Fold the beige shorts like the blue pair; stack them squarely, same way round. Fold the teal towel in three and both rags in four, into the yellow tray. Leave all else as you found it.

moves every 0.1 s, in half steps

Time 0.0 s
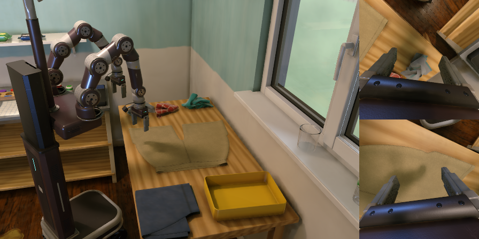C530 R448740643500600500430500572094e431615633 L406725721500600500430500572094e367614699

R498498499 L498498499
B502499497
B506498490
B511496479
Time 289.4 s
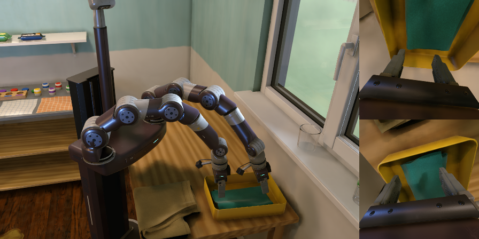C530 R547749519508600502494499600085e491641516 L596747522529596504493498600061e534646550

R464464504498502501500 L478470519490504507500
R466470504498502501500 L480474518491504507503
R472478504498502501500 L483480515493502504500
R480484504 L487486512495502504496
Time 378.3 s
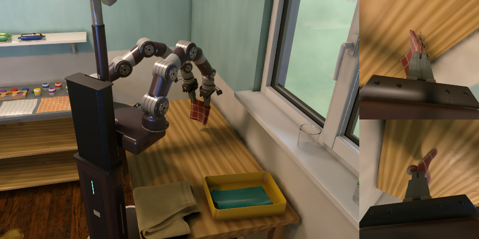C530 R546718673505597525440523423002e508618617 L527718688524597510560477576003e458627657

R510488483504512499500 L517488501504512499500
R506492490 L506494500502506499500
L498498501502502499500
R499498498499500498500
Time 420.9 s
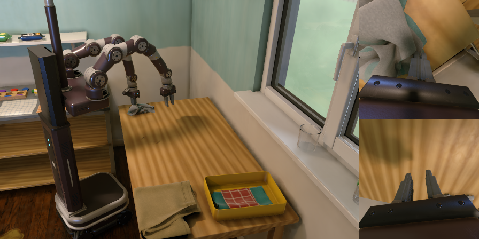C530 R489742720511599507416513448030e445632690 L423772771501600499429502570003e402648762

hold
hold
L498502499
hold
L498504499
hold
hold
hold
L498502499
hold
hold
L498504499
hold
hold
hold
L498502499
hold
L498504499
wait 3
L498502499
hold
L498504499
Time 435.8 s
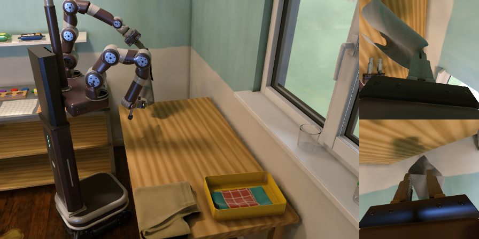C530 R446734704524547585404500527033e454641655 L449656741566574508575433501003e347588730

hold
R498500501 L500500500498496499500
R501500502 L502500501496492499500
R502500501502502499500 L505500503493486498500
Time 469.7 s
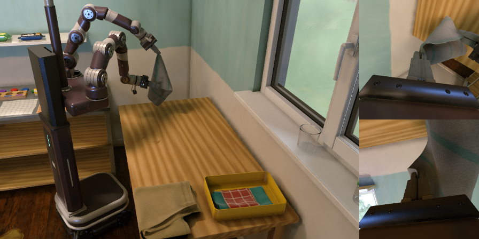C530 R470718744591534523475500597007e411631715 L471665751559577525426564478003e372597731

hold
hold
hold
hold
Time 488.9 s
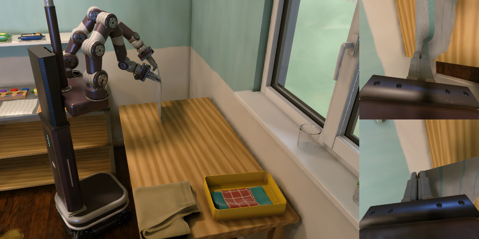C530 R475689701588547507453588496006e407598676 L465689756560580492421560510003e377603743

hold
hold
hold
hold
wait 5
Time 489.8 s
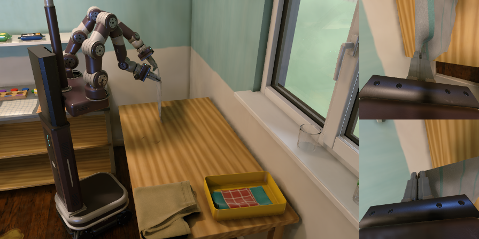C530 R475689701588547507454588496007e407598676 L465689756560580492421560510003e377603743

hold
hold
hold
hold
hold
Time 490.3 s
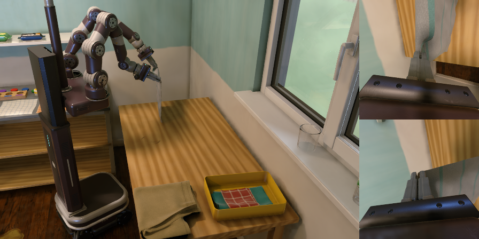C530 R475689701588547507453588496007e407598676 L465689756560580492421560510003e377603743

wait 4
R496496499 L494498500
R492496500501504502500 L492498500502500501500
R487494499501506502500 L487498499
R487492498501508504500 L483498499501500504500
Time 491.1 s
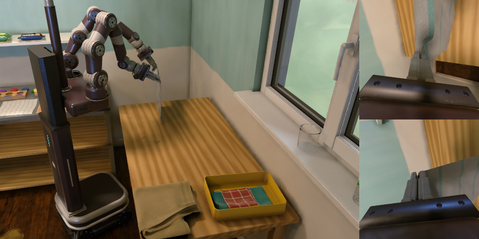C530 R474688701588547505453588497007e406597676 L464689756559580493420560511003e376602742

R485490498501508504500 L479498500502500506500
R481490499499510504500 L479498500504498505500
R481492499499510504500 L477500498504498505500
R481492499501510504500 L477500498504500505500
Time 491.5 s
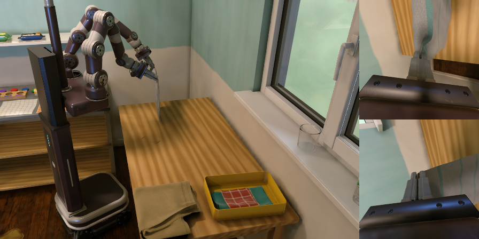C530 R470686701586550499450586501007e403595675 L460689756556583495418556511003e374600742

R483490499501512504500 L477498498504500505500
R482490497500512506500 L479498498
R481492499500510506500 L479500498502500506500
R481490499501510504500 L477500500502500506500
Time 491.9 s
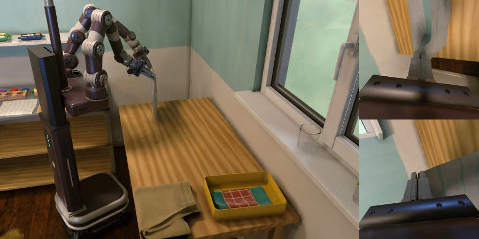C530 R467685701584554492447584505007e400594674 L455689755553585496416553512003e371599741

R483490499501510504500 L479498500504498505500
R485492498499508504500 L481498499
R487494499499506502500 L487498498501500504500
R491496498501504502500 L489500499
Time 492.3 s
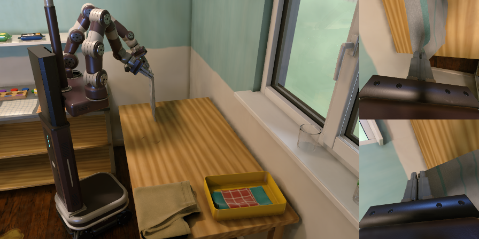C530 R464683700582556488445583508007e399593673 L452689755551586498415551512003e369597740

hold
R498498499
hold
hold
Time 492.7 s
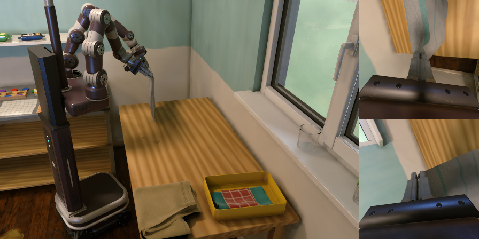C530 R463683701581556487444583509007e398593673 L451689755550587498414550512003e369597740

hold
hold
hold
L499496498
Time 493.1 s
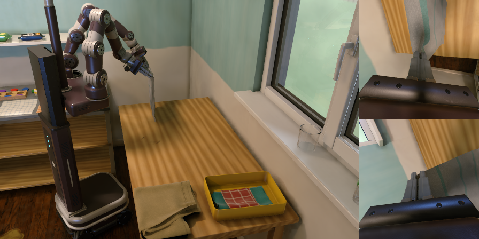C530 R463683701582556487444583509007e399593673 L451689755550587498414550513003e369597740

R496498499
L498498499
hold
hold
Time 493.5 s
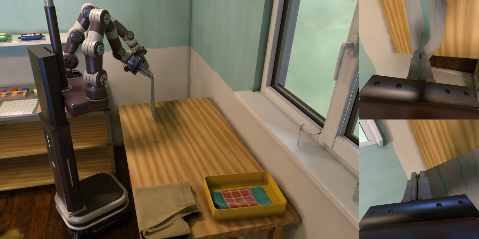C530 R463683701582556487444583509007e398593673 L451689755550587498414550513003e369597740

hold
hold
hold
hold
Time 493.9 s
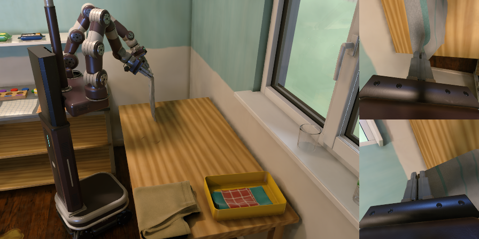C530 R463683701581556487444583509007e398593673 L451689755550587498414550513003e369597740

hold
hold
hold
hold
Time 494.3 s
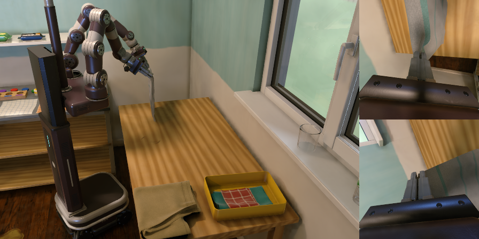C530 R463683701582556487444583509007e398593673 L451689755550587498414550513003e369597740

hold
hold
hold
hold
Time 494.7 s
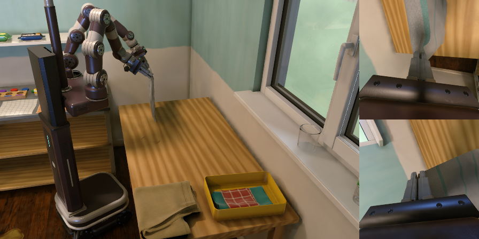C530 R463683701582556487444583509007e398593673 L451689755550587498414550513003e369597740

hold
hold
hold
hold
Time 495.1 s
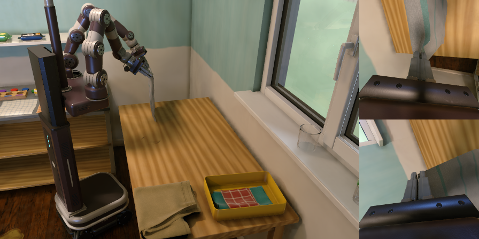C530 R463683701582556487444583509006e398593673 L451689755550587498414550513003e369597740

hold
hold
hold
hold
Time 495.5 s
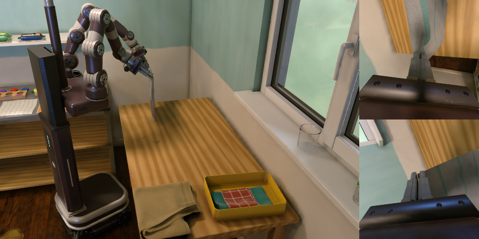C530 R463683701581556487444583509007e398593673 L451689755550587498414550513003e369597740

hold
hold
hold
hold
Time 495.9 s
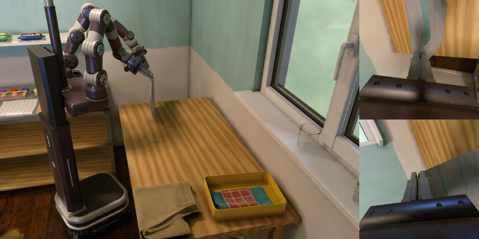C530 R463683701582556487444583509007e398593673 L451689755550587498414550513003e369597740

hold
hold
hold
hold
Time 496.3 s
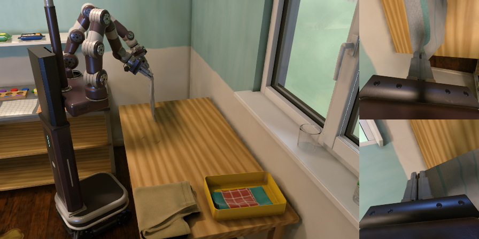C530 R463683701581556487444583509007e398593673 L451689755550587498414550513003e369597740

hold
hold
hold
hold
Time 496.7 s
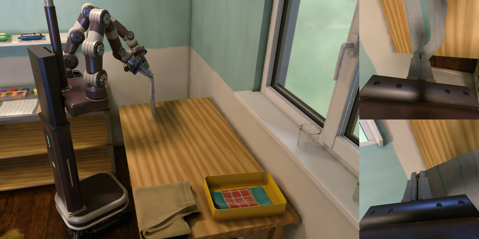C530 R463683701582556487444583509007e398593673 L451689755550587498414550513003e369597740

hold
hold
hold
hold
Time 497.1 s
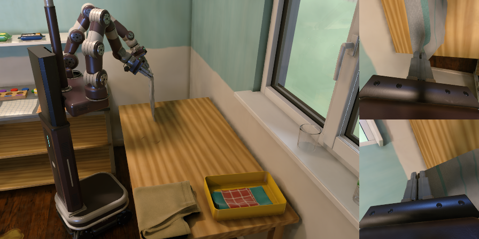C530 R463683701582556487444583509007e398593673 L451689755550587498414550513003e369597740

hold
hold
hold
hold
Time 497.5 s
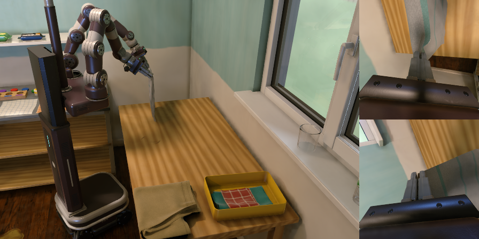C530 R463683701582556487444583509006e398593673 L451689755550587498414550513003e369597740

hold
hold
hold
hold
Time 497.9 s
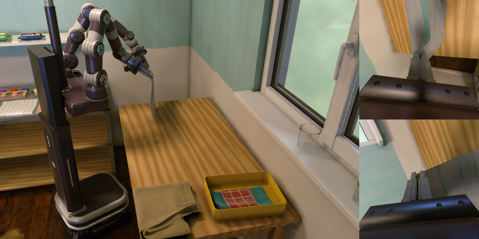C530 R463683701582556487444583509007e398593673 L451689755550587498414550513003e369597740

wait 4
R502502499 L502504499
R508508498 L505510503501500498500
R515516500499498498500 L511516503
R517520501 L516520504501500496500
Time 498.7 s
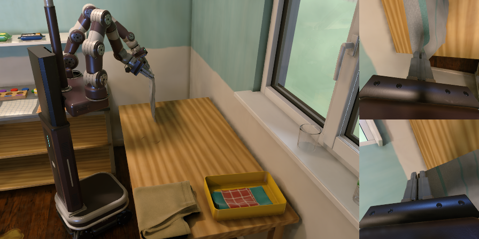C530 R465685701582556487445583509007e400594675 L453691756551586498415551513003e371599741

R521524502500496500500 L521524507
R526526503500496500500 L523528508501500496500
R530524504499496498500 L529524508
R531522506499496498500 L531522508501502496500
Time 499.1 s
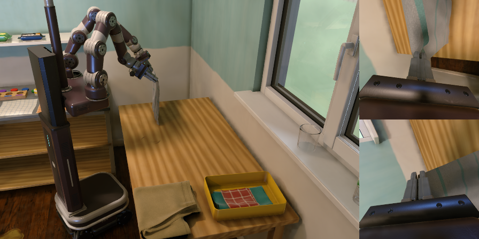C530 R471691702582556489445583507007e406597680 L459697758553585498416553513003e377603743

R531522506502496499500 L531522508502504493500
R531522506502496499500 L531522508
R531522506500496500500 L531522508503502495500
R531522506 L531522508503504495500
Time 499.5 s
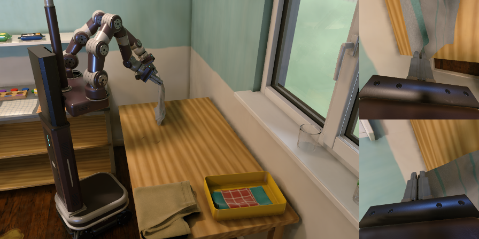C530 R478696703583556491445583506007e412601684 L465702759555583498418555515003e384609745

R529524506 L531524508502504493500
R527526507 L529524506502502493500
R524524506 L523522506
R520520505 L520520505501502496500
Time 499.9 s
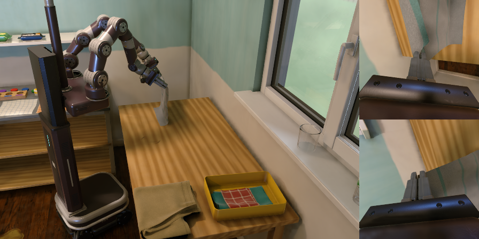C530 R485703704582556491444583506007e418606688 L473709761558581498420558518003e389615746

R514514504 L516514504501502496500
R509510502 L509508502
L502502501501500498500
hold
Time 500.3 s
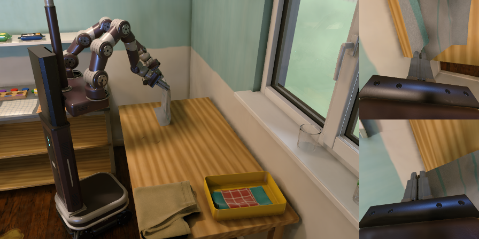C530 R488705705582556491444583506007e421609690 L475711762560580498422559519003e391619747

hold
hold
hold
hold
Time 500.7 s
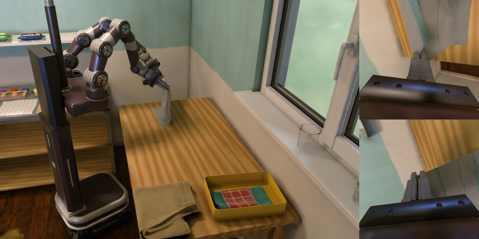C530 R488705705582556491444583506007e421609689 L475711762560580498422559519003e391619747

hold
L498498499
hold
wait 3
R502502501 L502502501
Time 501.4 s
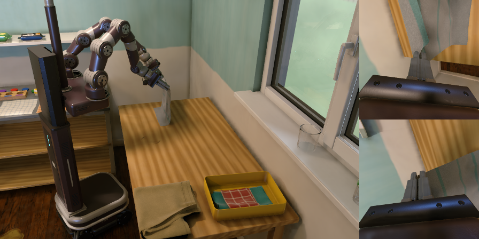C530 R488705705582556491444583506007e421609689 L475711762560580498422559519003e391619747

R507508504 L507508504501500498500
R514514506 L514514506501502496500
R519518509 L519520507501502496500
R524524510 L524524510501502496500
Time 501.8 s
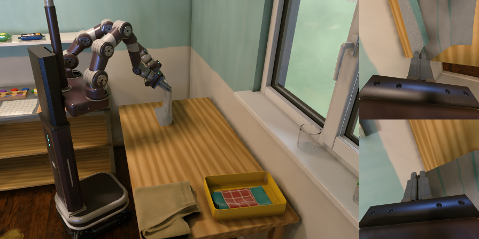C530 R491708706582556491444583506007e424612691 L479714763562579498423561520003e393623748

R526526511 L528526511500502494500
R527528513502498499500 L528526511502500491500
R527528513 L528526511502500491500
R526526511 L528526511502502493500
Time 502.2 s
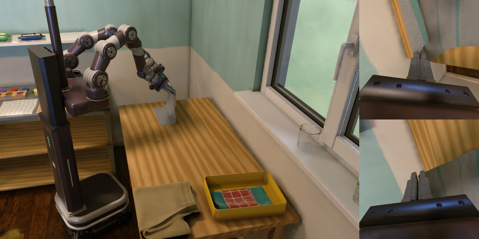C530 R498715709582556492444583506007e430619694 L485721765565576497426564521003e397632750

R529526513 L528526511502502493500
R531528514 L530526512500502494500
R533528514 L533528514500502494500
R533528514 L535528515502502493500
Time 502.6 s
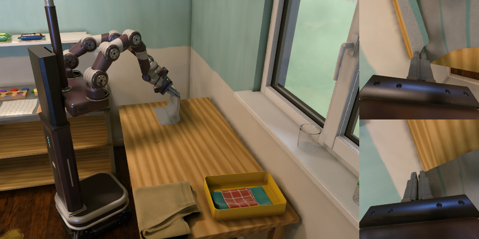C530 R505722712583556492444583506007e435626697 L492727768568573497429567523003e401642752

R531528514 L533526514502502493500
R526528511 L526526511502502493500
R517530508 L519526509503502495500
R504532505 L507528504504502499500
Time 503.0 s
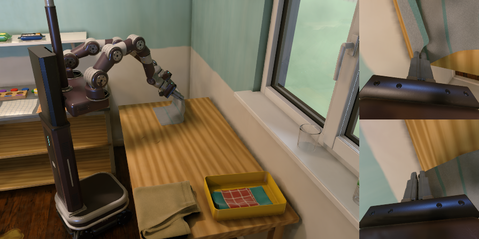C530 R511728714583556492444583506007e440633699 L498733770570571497432569525003e404652754

R492534502501500502500 L494530500504502505500
R483534499501500504500 L483534499505504509500
R474536495502498506500 L476536496505506511500
R469536494500498506500 L472534496506506513500
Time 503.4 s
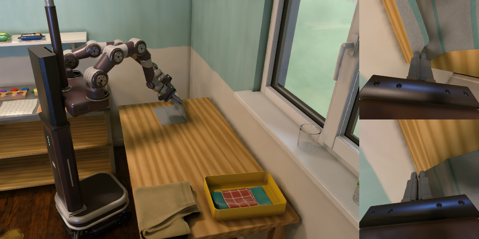C530 R509736715581558492443582506007e441639701 L497741771567574497429565529003e406656754

R469536494499500504500 L471532494506504515500
R469532494501500504500 L471530492505504517500
R469532492501500504500 L469528492504506520500
R468530490499500504500 L467526493504508522500
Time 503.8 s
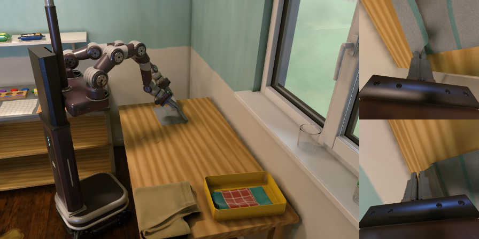C530 R502745713579561493439579506007e440643703 L491749769556583497423553535003e407657754

R467528493499500504500 L467526493505506524500
R465528493501500504500 L467524493505506524500
R464528491501500504500 L465524493504506522500
R466526491501498504500 L464524491504508522500
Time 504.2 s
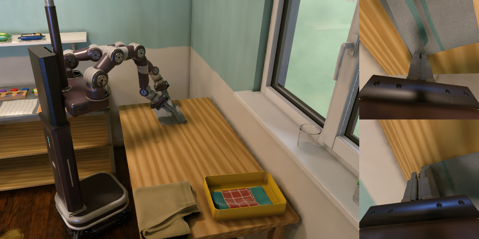C530 R495752712577563493437577506007e438647705 L484755768541591498417538540003e408659753

R464528491501498504500 L464524491505508524500
R464528491499496504500 L465522493505508524500
R465526493500494506500 L465522493504508522500
R469522492 L468520490504508520500
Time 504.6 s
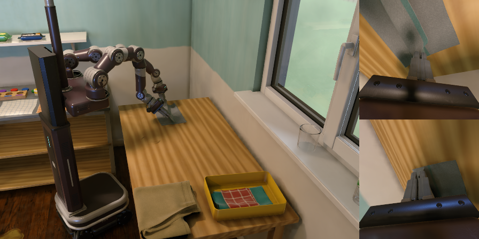C530 R487758710575566495434575504007e437651707 L477760766525597499414522547003e409663751

R473520493501496504500 L471516492502506516500
R479516493501496504500 L478512496501504512500
R484508496 L484508496500504508500
L489504497502502506500
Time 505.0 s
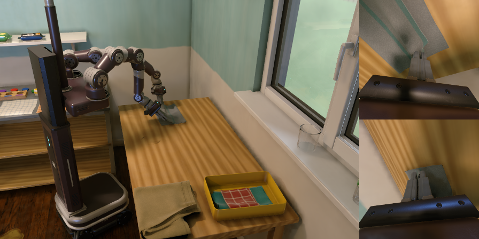C530 R483762709573568497432574503007e436653707 L472763765515599499415513550003e409665750

R496500499
hold
hold
hold
R498500499500498500500 L496498499499500502500
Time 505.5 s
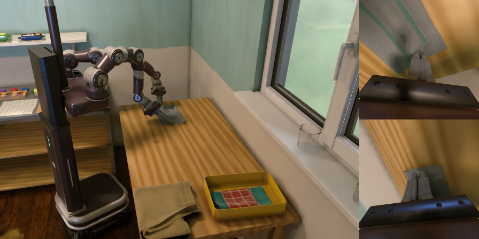C530 R482762709573568497432573503007e436653707 L472764765514599500414512550003e409666750

R496502499 L491500498
R494506500498498501500 L489502497501500504500
R493510498498496501500 L484504496502498506500
R493512498500496500500 L482506495500498508500
